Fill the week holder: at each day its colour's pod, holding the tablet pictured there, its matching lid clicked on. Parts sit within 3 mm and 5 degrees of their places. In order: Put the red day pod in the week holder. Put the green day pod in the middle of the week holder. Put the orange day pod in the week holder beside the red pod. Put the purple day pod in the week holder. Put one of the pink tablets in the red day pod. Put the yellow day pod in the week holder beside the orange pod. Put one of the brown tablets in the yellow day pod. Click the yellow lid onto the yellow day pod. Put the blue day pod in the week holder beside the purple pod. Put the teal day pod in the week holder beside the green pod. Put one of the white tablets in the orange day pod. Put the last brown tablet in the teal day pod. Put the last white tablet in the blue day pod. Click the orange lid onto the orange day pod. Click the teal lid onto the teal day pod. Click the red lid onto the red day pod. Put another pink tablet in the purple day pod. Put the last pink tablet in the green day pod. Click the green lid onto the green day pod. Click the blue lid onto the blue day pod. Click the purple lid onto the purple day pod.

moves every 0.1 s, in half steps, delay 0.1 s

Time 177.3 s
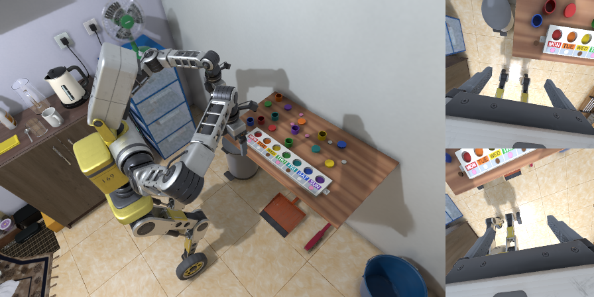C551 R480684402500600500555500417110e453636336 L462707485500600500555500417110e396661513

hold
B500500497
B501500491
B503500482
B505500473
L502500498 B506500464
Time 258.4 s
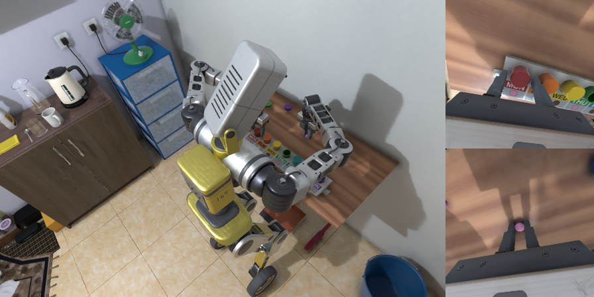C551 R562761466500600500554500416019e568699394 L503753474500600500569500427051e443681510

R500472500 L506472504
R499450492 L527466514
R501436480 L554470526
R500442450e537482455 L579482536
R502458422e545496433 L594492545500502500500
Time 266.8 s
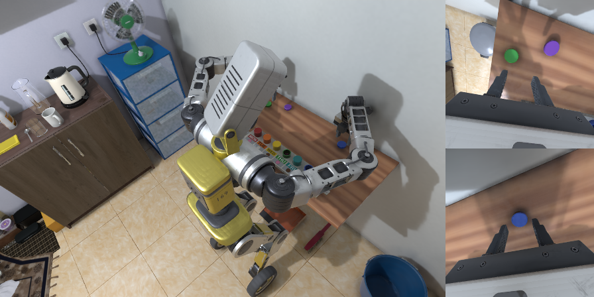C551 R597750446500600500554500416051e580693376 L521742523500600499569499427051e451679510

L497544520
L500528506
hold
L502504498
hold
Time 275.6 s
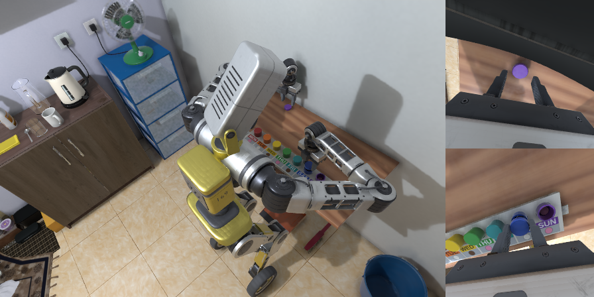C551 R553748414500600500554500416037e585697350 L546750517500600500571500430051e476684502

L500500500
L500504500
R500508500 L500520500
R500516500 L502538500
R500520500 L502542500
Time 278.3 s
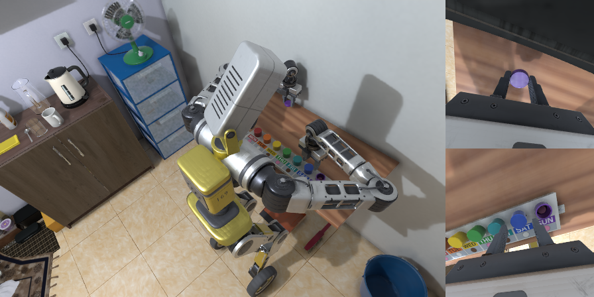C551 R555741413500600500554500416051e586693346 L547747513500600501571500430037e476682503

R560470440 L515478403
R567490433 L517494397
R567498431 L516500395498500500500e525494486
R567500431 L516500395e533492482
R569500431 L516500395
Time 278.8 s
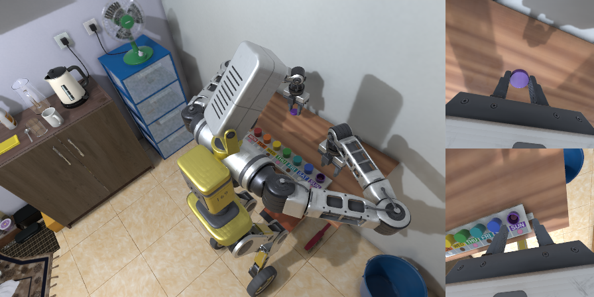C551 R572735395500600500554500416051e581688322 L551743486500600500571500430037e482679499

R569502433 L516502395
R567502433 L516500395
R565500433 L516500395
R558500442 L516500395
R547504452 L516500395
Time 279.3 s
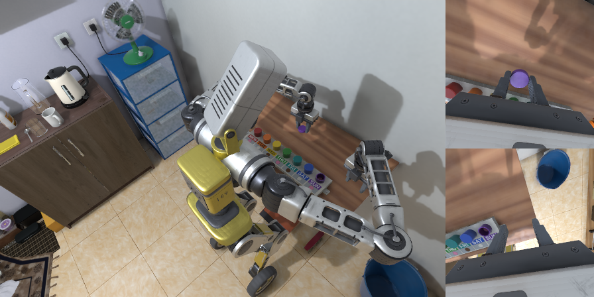C551 R590736377500600500554500416051e573685306 L555743456500600500571500430037e494679490

R530506468 L516500395
R517506483 L514500395
R508502493 L514500395
L517500397
L517502397
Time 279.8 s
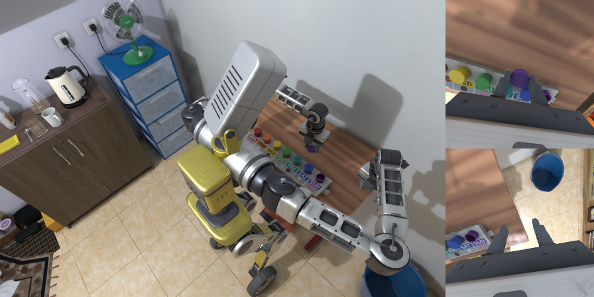C551 R596737370500600500554500416051e571684303 L559743427500600500571500430037e508680473

L515504399
L514510411
L511516431
L507520459
L503518484
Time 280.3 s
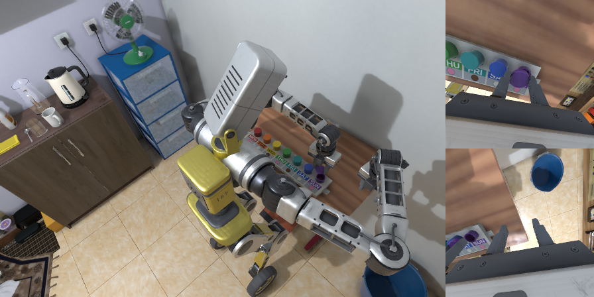C551 R596737370500600500554500416051e571684303 L563746404500600500571500430037e515683456

L500510496
hold
hold
L502508500
L502518500
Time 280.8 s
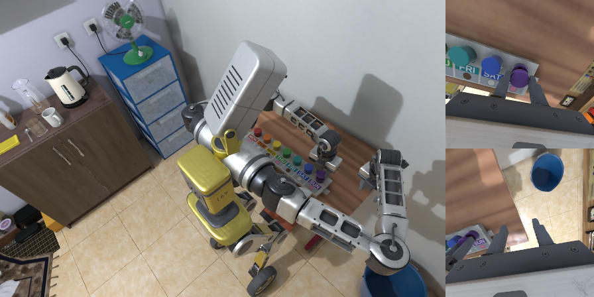C551 R596737371500600500554500416051e571684303 L563748403500600500571500430037e515684456

L500520500
L500520500
L500524500
L500528500
R502502500 L500530500
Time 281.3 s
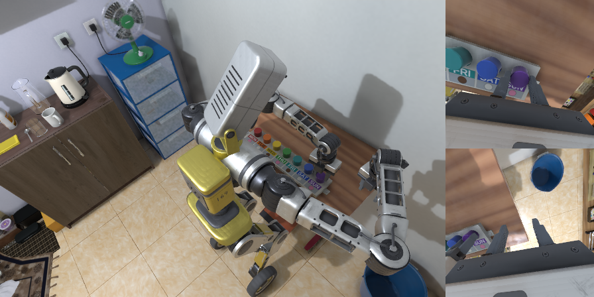C551 R596736371500600500554500416051e571684303 L563753403500600500571500430037e515686455

L500530500
L500518500
L500504500
L500502500
hold
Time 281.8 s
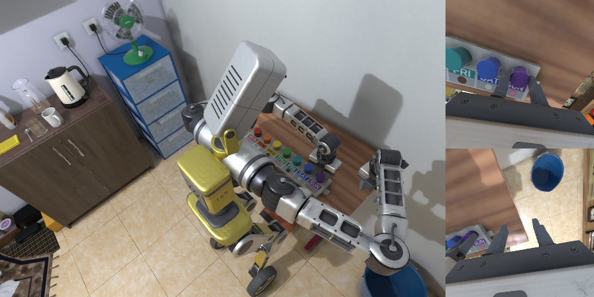C551 R596737370500600500554500416051e571684303 L563753403500600500571500430037e515686455

hold
hold
L500502500500500500515
hold
hold
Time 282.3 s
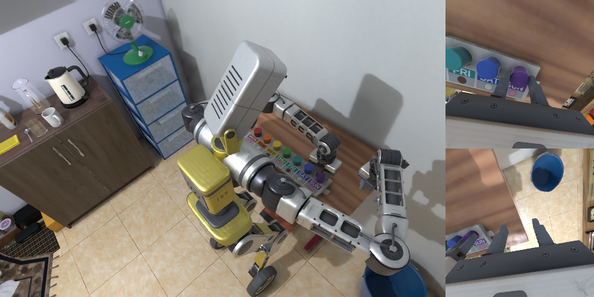C551 R596737371500600500554500416051e571684303 L563753403500600500571500430052e515686455

hold
L500496500
L500484500
L500470502
L496448504
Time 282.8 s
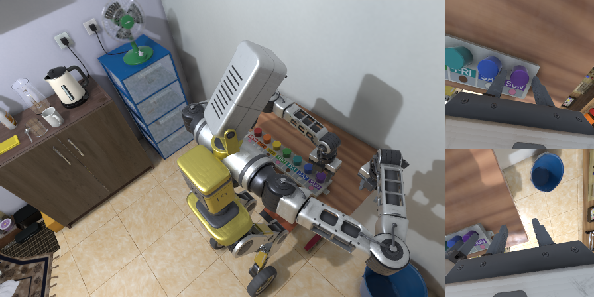C551 R596737371500600500554500416051e571684303 L563749403500600500571500430052e515684456

L493428511
L482418523
L469420540
L454446561
L441474576
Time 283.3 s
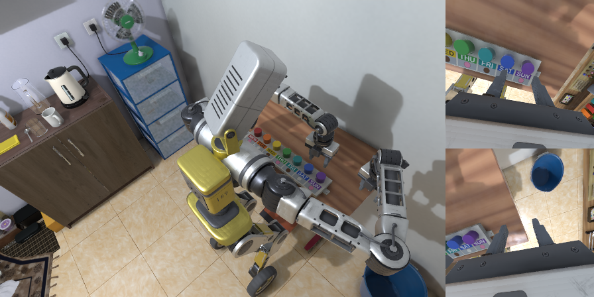C551 R596737370500600500554500416051e571684303 L556730412501600500571500430052e510673468

L436492583
L434498583
L434502583
L434502585e425494576
L434502585
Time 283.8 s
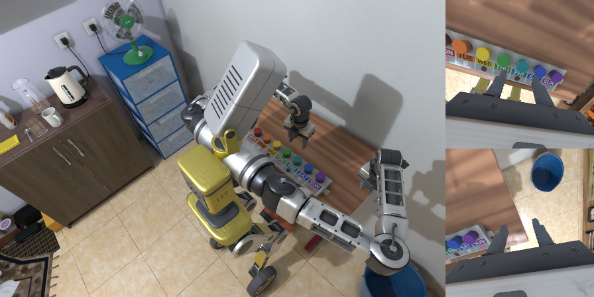C551 R596737371500600500554500416051e571684303 L540729432501600500571499430052e497672487

L434502585
L434502585
L436502585
L436500585
L434500585
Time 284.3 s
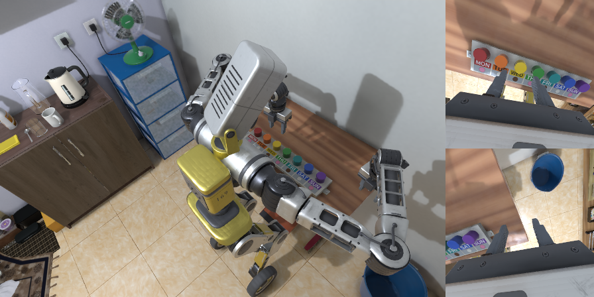C551 R596737371500600500554500416051e571684303 L521729458501600500571499430052e466673506

L434500583
L438500581
L445500572e412502504
L456502557e430498499
L471500538
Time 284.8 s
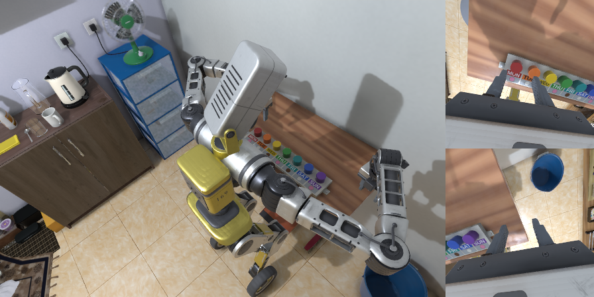C551 R596737370500600500554500416051e571684303 L505729478501600500571500430052e440675510

L483500521
L493500511
hold
hold
hold
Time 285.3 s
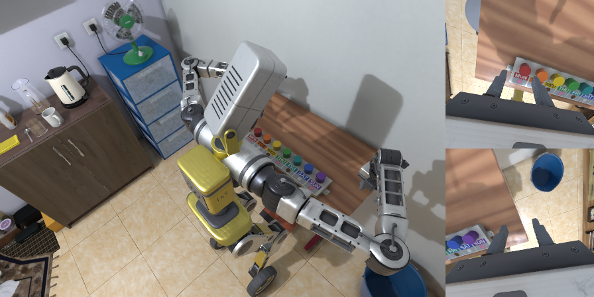C551 R596737371500600500554500416051e571685303 L503729482500600500571500430052e436675510

hold
hold
hold
hold
hold
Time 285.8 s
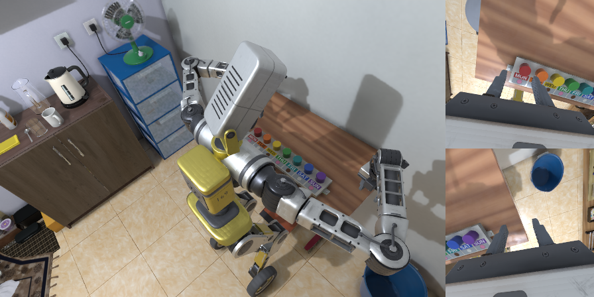C551 R596737371500600500554500416051e571685303 L503729482500600500571500430052e436675510

hold
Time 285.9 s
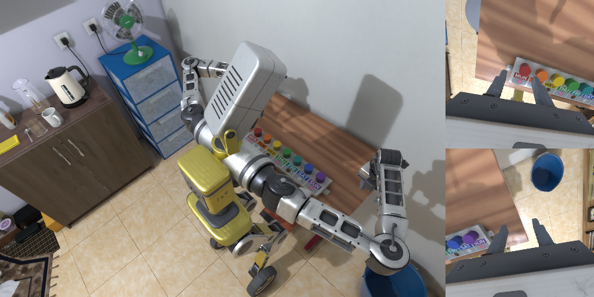C551 R596737371500600500554500416051e571685303 L503729482500600500571500430052e436675510

hold
hold
hold
hold
hold
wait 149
done
